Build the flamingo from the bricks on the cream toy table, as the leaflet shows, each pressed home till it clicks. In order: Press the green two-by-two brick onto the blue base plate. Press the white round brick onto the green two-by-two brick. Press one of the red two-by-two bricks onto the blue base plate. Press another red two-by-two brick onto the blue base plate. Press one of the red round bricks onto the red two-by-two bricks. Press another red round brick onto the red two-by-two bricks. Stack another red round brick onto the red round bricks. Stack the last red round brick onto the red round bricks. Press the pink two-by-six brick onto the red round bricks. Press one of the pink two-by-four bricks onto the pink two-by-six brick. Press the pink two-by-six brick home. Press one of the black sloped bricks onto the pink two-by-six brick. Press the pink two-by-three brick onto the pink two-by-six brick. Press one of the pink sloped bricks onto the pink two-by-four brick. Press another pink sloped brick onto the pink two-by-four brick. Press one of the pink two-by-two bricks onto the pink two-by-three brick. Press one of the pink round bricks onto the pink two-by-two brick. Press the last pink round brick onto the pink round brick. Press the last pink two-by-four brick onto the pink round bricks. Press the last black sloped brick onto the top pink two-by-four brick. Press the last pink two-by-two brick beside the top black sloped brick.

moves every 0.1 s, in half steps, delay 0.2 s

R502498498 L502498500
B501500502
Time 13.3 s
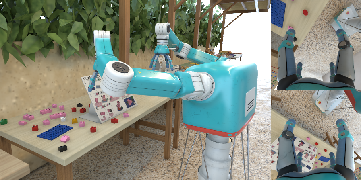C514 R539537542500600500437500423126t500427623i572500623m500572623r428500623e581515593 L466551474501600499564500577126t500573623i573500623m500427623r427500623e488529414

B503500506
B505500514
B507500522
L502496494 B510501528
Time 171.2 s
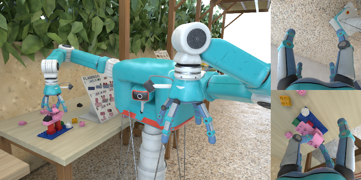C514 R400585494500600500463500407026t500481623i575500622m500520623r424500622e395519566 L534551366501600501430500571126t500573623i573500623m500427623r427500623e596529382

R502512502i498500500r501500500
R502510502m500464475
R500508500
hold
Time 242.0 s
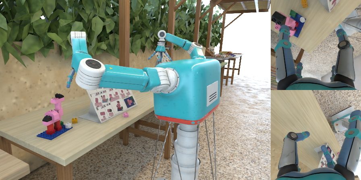C514 R550541674497600501469500405048t500469623i596500609m500531623r404500609e620515662 L435552494501600499558500581126t500573623i586500616m500427623r413500616e462529436

R508498502500502500500 L499498510i505500496
R504500500
L509504510500492500500t500492500m500509500
R506496498 L521514523500478500500t500488500i501500499m500512500e498496504
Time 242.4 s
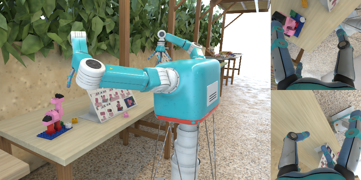C514 R551540674497600501468500405048t500469623i596500609m500531623r404500609e619515662 L436551495501600499558500581126t500573623i595500609m500427623r405500609e461530436

L532526540500464500500t500489500m500511500e498484508
L543534552502454502500t500492499m500510499e498482508
R502496500 L551540557502446502500t500494500m500511500e493488516
L555546561502438500500t500495500m500511500
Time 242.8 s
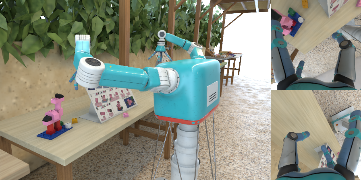C514 R552540674497600501468500405048t500469623i596500609m500531623r404500609e619515662 L441556502501600499540501592107t500560623i596500608m500440623r404500608e461528438

L556550567502434498500t500494500m500512500
L556550569502434498500t500493500m500512500
L558548569500434500500t500492500m500512500
L560548569500432500500t500492500m500512500
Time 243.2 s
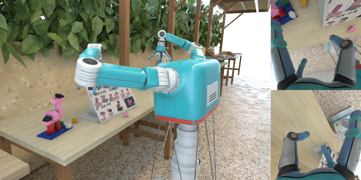C514 R552540674497600501468500405048t500469623i596500609m500531623r404500609e619515662 L452567516501600500495500600086t500553623i596500608m500453623r404500608e457529444

L560550569502432500500t500492500m500510500
L558550569502432500500t500493500m500505500
L558550567500432500500t500489500m500504500
L560550567500432500500t500497500
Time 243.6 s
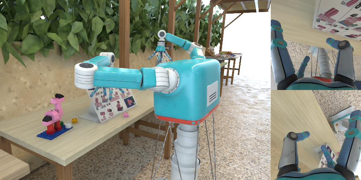C514 R552540674497600501468501405048t500469623i596500609m500531623r404500609e619515662 L465579531501600500447500585064t500543623i596500608m500466623r404500608e451535459

L558550567502434500500t500493498i498500502m500513496r502500502
L556552565502434500500t500496500i500500501m500501500r499500500
L554552563500436500500t500494499m500506498r500500501
L551550559500438500500t500488497i497500503m500513495r504500504
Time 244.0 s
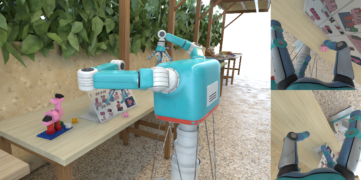C514 R552540674497600501468501405048t500469623i596500609m500531623r404500609e619515662 L477591547500600500412500548048t500535622i596500609m500473622r404500609e449542478

L543550548502444500500t500499500i501500499m500496501r501500500
L532548536502452500500i502500498r499500499
L519534523500468500500
L511516509500486500500
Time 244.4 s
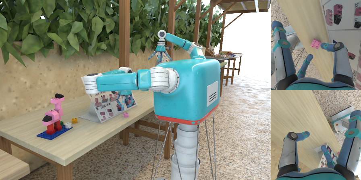C514 R552540674497600501468500405048t500469623i596500609m500531623r404500609e619515662 L487602559500600500400500506038t500528622i594500610m500477621r406500611e452551494

hold
hold
L500496498
hold
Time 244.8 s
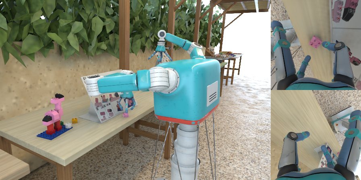C514 R552540674497600501468500405048t500469623i596500609m500531623r404500609e619515662 L489606561500600500400500496048t500531623i595500610m500469623r404500608e454555498

hold
L502494498
hold
hold
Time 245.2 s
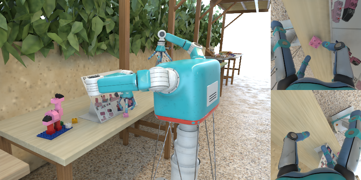C514 R552540674497600501468500405048t500469623i596500609m500531623r404500609e619515662 L489606561500600500400500496048t500531623i595500610m500469623r404500608e454555498

hold
L496508492e497498490
L491522484t500497500m500503500
L493534488500498500500t500498500i501500499m500504499
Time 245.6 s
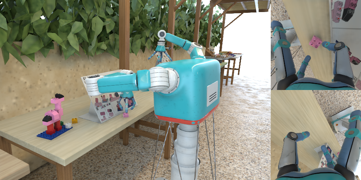C514 R552540674497600501468500405048t500469623i596500609m500531623r404500609e619515662 L489606561500600500400500496048t500531623i595500610m500469623r404500608e454554498

L500538496t500494499i499500501m500509498r504500503
L502530500t500496500i502500498m500504500r500500499
L502518498m500503501r499500499
Lt500497501m500502501
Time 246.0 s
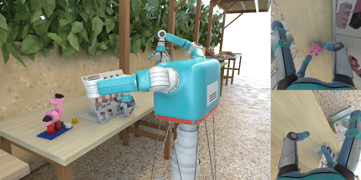C514 R552540674497600501468500405048t500469623i596500609m500531623r404500609e620514662 L487614559500600500400500495039t500527622i594500611m500475622r406500610e453557495

L502500500t500497501m500504501
Lt500496500m500505500
Lt500495500m500505500
Lt500497500
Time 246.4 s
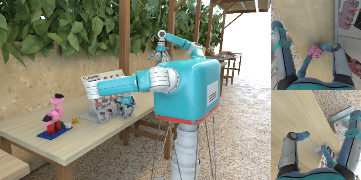C514 R552540674497600501468500405048t500469623i596500609m500531623r404500609e620514662 L487616559500600500400500495032t500523623i594500610m500478623r404500608e454559495

Lt500496498i502500499m500506497r501500501
L500494498t500493496i499500501m500512494r504500503
L500476496502502500500t500490495i496500503m500516492r505500504
L498454494i495500504r505500504
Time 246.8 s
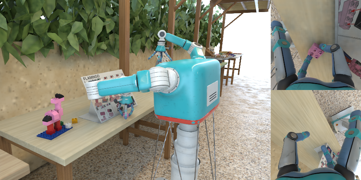C514 R552540674497600501468500405048t500469623i596500609m500531623r404500609e620514662 L487615559500600500400500495029t500522623i595500610m500480623r404500609e454559495

L487440483500506500500t500490496i495500504m500514494r505500504
L474436467498510500500i495500504r505500504
L459438454500512500500i494500504r506500504
L449444443500512500500r506500504
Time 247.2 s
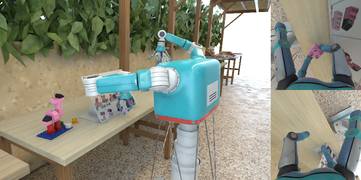C514 R552540674497600501468500405048t500469623i596500609m500531623r404500609e620514662 L485606556500600500400500499027t500521623i590500614m500481623r410500613e452554493

L442448435500514500500i497500502r506500504
L440452431500514500500i496500502r506500503
L438456429500514500500i496500502r506500503
L438458429498514500500r506500503
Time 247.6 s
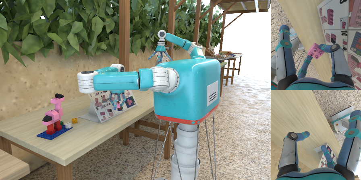C514 R552540674497600501468500405048t500469623i596500609m500531623r404500609e620514662 L474594543500600501400500509027t500521623i584500618m500481623r417500618e449545478

L438458429498516500500i496500502r505500502
L436458429500516502500
L434460430500514502500i496500502r502500501
L434460430498514500500
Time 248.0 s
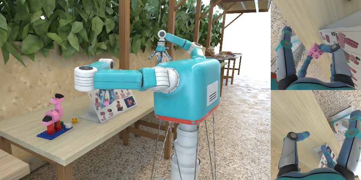C514 R552540674497600501468500405048t500469623i596500609m500531623r404500609e620514662 L460585527500600500402500520027t500521623i579500620m500481623r424500621e452538458

L434460432498514500500
L430458436500514500500
L427458442500514500500
L423458446500516500500
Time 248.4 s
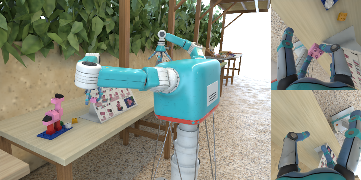C514 R552540674497600501468500405048t500469623i596500609m500531623r404500609e620514662 L445576512500600500405500530027t500521623i577500622m500481623r425500622e457532443

L417460456498516502500
L412460467498514502500
L409462483500514502500
L410466495500514502500
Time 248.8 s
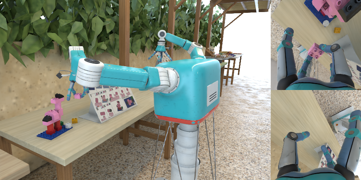C514 R552540674497600501468500405048t500469623i596500609m500531623r404500609e620514662 L428568501501600500409500541027t500521623i576500622m500481623r425500622e460528438

L412472505498514500500
L419480512498512500500
L435496512500510502500
L452510509500510502500
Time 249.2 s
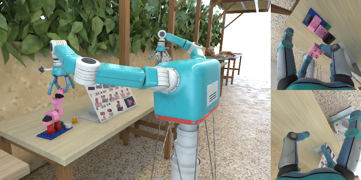C514 R552540674497600502468501405048t500469623i596500609m500531623r404500609e620514662 L408561500501600500413501550027t500521623i576500622m500481623r425500622e455529449

L474508503
L492502502
hold
hold
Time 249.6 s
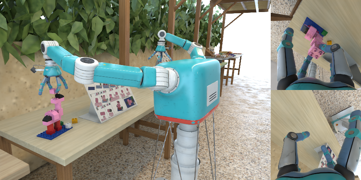C514 R552540674497600501468500405048t500469623i596500609m500531623r404500609e620514662 L399563502501600501416501555027t500521623i576500622m500481623r425500622e452530458

L504502498498494504500t500487494m500518491r499500500
L504506498498492504500t500479489i501500499m500528483r497500499
L504510498500494502500t500475485m500534476r499500499
L502514500i500500499
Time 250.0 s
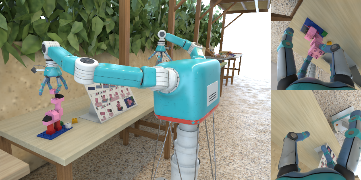C514 R552540674497600501468500405048t500469623i596500609m500531623r404500609e620514662 L399564502499600500415500553027t500521623i576500622m500481623r424500622e452530458

L502516500i499500500m500535476r501500500
L502516500i499500501r501500501
L502512500
L502508500
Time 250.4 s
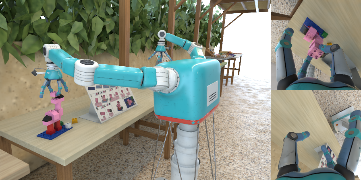C514 R552540674497600501468500405048t500469623i596500609m500531623r404500609e620514662 L399567502499600500414499551025t500520622i576500621m500481623r424500621e452531456

L502506500
L500506500
hold
hold
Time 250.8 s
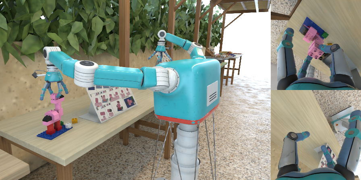C514 R552540674497600501468500405048t500469623i596500609m500531623r404500609e620514662 L399570502499600500414499551025t500520622i576500622m500481622r424500622e452532456

hold
L502502498
L502506498
L502510498
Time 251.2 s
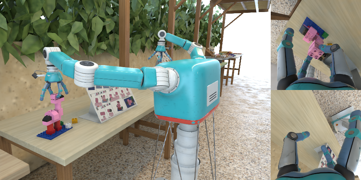C514 R552540674497600501468500405048t500469623i596500609m500531623r404500609e620514662 L399570502499600500414499551025t500519622i576500622m500481622r424500622e452533456

L504512496
L502514496
L502514498
L502512498
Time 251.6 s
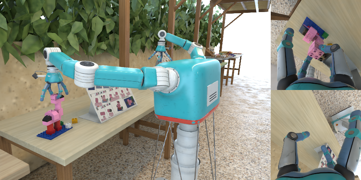C514 R552540674497600501468500405048t500469623i596500609m500531623r404500609e620514662 L399571502498600500414498551025t500519622i576500622m500481622r424500622e453533455

L502514496
hold
hold
L500502498t500481490m500528484
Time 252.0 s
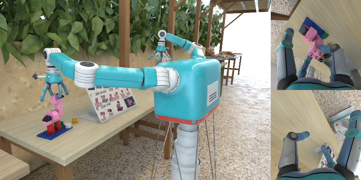C514 R552540674497600501468500405048t500469623i596500609m500531623r404500609e620514662 L399571502498600500414498551025t500520622i576500622m500481622r425500622e453533455

L500502496t500493497m500510496
Lt500501500m500499500
L502500496t500502500m500499500
L500498498t500503500m500497500
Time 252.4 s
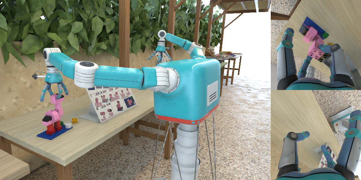C514 R552540674497600501468500405048t500469623i596500609m500531623r404500609e620515662 L399571502499600500414499551027t500521622i576500622m500480623r425500622e453533455

L500492498t500499500m500501500
L504474498t500504500i503500499m500494500r497500499
L510456497t500507500i511500494m500491500r489500494
L528450494t500508500i512500493r486500491
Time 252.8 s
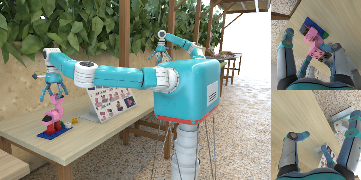C514 R552540674497600501468500405048t500469623i596500609m500531623r404500609e620515662 L399570501499600500414499551031t500523622i576500622m500478623r424500622e453533455

L547450489i511500493r486500491
L561450485i510500493r489500492e522466455
L569452484i508500493e525462453
L571454484i506500495r497500497e524474457
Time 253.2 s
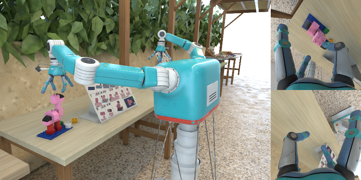C514 R552540674497600501468500405048t500469623i596500609m500531623r404500609e620514662 L406560500499600500414499551048t500531623i589500615m500470623r409500613e454529452

L567458484r497500497
L559466487i503500497
L549470489i502500498
L528482492
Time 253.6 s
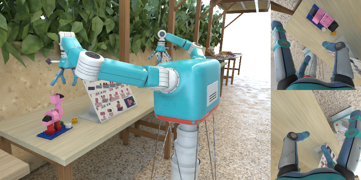C514 R552540674497600501468500405048t500469623i596500609m500531623r404500609e620515662 L421551497498600500414499551049t500531623i595500610m500469623r407500611e460523442

Li503500497
hold
hold
hold
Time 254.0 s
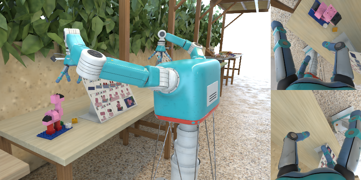C514 R552540674497600501468500405048t500469623i596500609m500531623r404500609e620515662 L426548496499600500414499551049t500531623i594500610m500469623r406500611e462521439

hold
hold
hold
hold
hold
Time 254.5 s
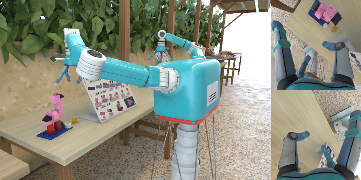C514 R552540674497600501468500405048t500469623i596500609m500531623r404500609e620515662 L426548496499600500414499551049t500531623i595500610m500469623r406500611e462521439

hold
hold
hold
hold
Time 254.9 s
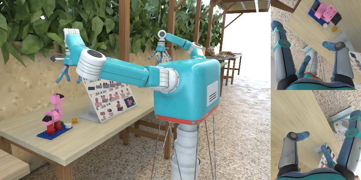C514 R552540674497600501468500405048t500469623i596500609m500531623r404500609e620515662 L426549496499600500414499551049t500531623i595500610m500469623r406500611e462521439

hold
hold
hold
hold
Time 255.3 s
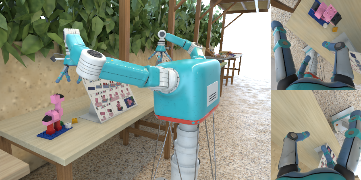C514 R552540674497600501468500405048t500469623i596500609m500531623r404500609e620515662 L426549496499600500414499551049t500531623i595500610m500469623r406500611e462521439

done
